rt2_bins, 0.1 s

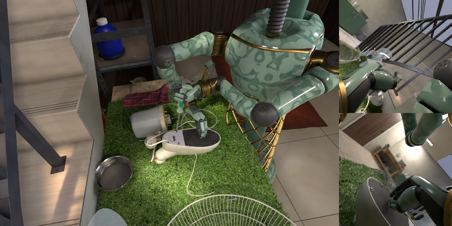R 286 -113 101, 36 36 -86, 37 79 48, 6, tips 13 31 103, 18 50 105, 4 50 105. L 325 -226 301, 42 -90 14, -91 -42 5, 0, tips 30 -57 88, 15 -31 53, 4 -31 50. Camera 730 144 740, -52 -48 -71, -60 79 -10

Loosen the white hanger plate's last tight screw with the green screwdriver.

0 128 128 128 128 128 128 157 128 128 128 128 128 128 128 128 128 125 128 127 129 126 110 255 128 128 128 128 128 128 128 128 128
